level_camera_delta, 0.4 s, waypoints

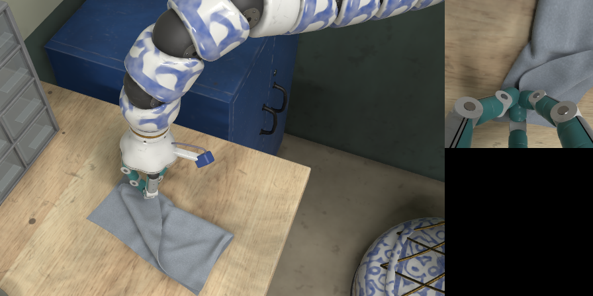R -127 724 462, -13 99 -4, -69 -12 -71, 0, tips 0 -8 148, 3 5 147, -7 3 149. Camera 760, 0 80 60, 100 0 0

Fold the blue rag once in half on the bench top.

R477471487491521510535t500526483i472480474m533482472
